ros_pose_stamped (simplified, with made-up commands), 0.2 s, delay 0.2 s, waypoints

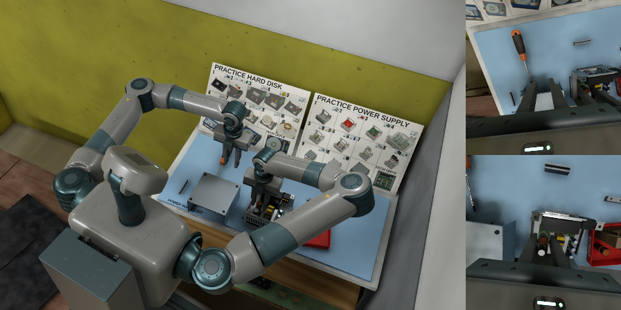R 507 -166 66, 0 0 -100, 13 -99 0, 33. L 565 -8 143, 0 0 -100, 12 -99 0, 32. Base. Camera -365 -507 1496, 55 29 -78, 51 -86 4
right_pose: {position: {x: 0.5067, y: -0.1657, z: 0.0660}, orientation: {x: -0.998, y: -0.065, z: 0.000, w: 0.001}}
right_gripper: {position: 0.0327}
left_pose: {position: {x: 0.5653, y: -0.0083, z: 0.1432}, orientation: {x: 0.998, y: 0.061, z: 0.001, w: 0.001}}
left_gripper: {position: 0.0316}
base: {forward: 0.0000, left: 0.0000, turn_left: 0.000}

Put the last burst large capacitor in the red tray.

right_pose: {position: {x: 0.5070, y: -0.1659, z: 0.0689}, orientation: {x: -0.998, y: -0.065, z: 0.000, w: 0.001}}
right_gripper: {position: 0.0147}
left_pose: {position: {x: 0.5653, y: -0.0082, z: 0.1430}, orientation: {x: 0.998, y: 0.064, z: 0.000, w: -0.001}}
